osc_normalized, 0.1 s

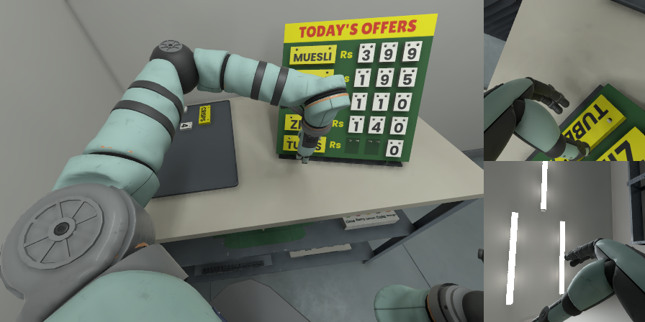R 289 -113 315, 15 44 89, 5 -90 44, 81, tips 13 -10 103, 18 89 104, 3 90 105. L 533 194 87, 67 36 -65, 58 29 76, 53, tips 12 -6 105, 18 -71 105, 3 -72 105. Base. Head 39 42. Camera 141 52 483, 46 47 -75, 62 -78 -10

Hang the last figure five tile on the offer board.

[0.000, 0.000, 0.000, 0.000, 0.000, 0.000, -1.00, 0.000, 0.000, 0.000, 0.000, 0.000, 0.000, 0.000, 0.000, 0.000, -0.067, 0.095, 0.041, -0.003, 0.054, -0.065, -0.29, 0.000, 0.000, 0.000, 0.000, 0.000, 0.000, 0.000, 0.000, 0.000, 0.000, 0.000, 0.000, 0.000, 0.000]
